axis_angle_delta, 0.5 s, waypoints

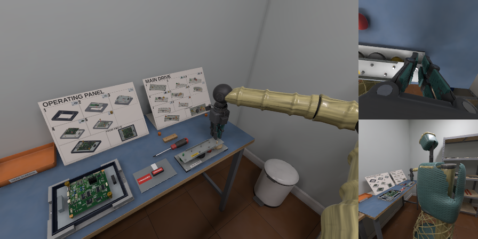R 675 -426 56, -1 0 -100, 5 -100 0, 13. Base. Head -20 35. Camera 133 -30 607, 77 -27 -58, -33 -94 0

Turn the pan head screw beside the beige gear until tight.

position: -0.8 1.3 -0.1; rotation: 0.01 0.00 1.00 59.7
